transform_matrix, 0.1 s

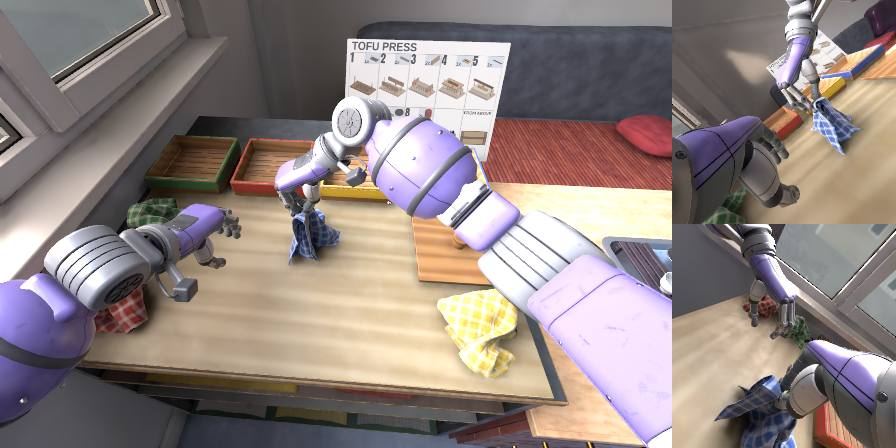R 558 72 114, 0 2 -100, 9 100 2, 0, tips 15 38 124, 21 50 126, 3 49 126, -13 47 121. L 481 199 108, 25 -7 -97, -93 25 -26, 40, tips 15 -19 124, 21 -74 125, 4 -74 125, -13 -75 122. Base. Head 0 50. Camera 173 0 539, 64 0 -77, 0 -100 0
right matrix: -0.996 0.090 0.004 0.558 0.090 0.996 0.021 0.072 -0.002 0.022 -1.000 0.114; gripper: 0.000; thumb: 0.015 0.038 0.124; index: 0.021 0.050 0.126; middle: 0.003 0.049 0.126; ring: -0.013 0.047 0.121
left matrix: -0.261 -0.932 0.250 0.481 -0.965 0.252 -0.068 0.199 0.000 -0.259 -0.966 0.108; gripper: 0.040; thumb: 0.015 -0.019 0.124; index: 0.021 -0.074 0.125; middle: 0.004 -0.074 0.125; ring: -0.013 -0.075 0.122
base: 0.000 0.000 0.000
head: 0.002 0.872

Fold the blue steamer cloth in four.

right matrix: -0.998 0.064 0.004 0.558 0.064 0.998 0.004 0.071 -0.004 0.004 -1.000 0.099; thumb: 0.021 0.079 0.100; index: 0.018 0.024 0.111; middle: 0.006 0.036 0.118; ring: -0.013 0.048 0.121
left matrix: -0.261 -0.932 0.250 0.481 -0.965 0.252 -0.068 0.199 0.000 -0.260 -0.966 0.108; gripper: 0.041; ring: -0.013 -0.074 0.122
head: 0.001 0.872
